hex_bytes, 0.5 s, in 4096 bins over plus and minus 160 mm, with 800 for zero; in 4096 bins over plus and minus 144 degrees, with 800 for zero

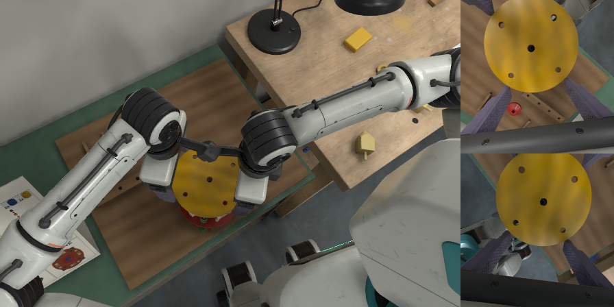R 72 657 171, -3 100 0, 18 0 98, 101. L -72 655 197, 3 100 0, -17 0 -98, 101. Base. Camera 871, 6 94 35, 100 -7 0

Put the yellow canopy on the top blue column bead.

7F17FE8718057FE7F538E80681287C8058017F2389800800800
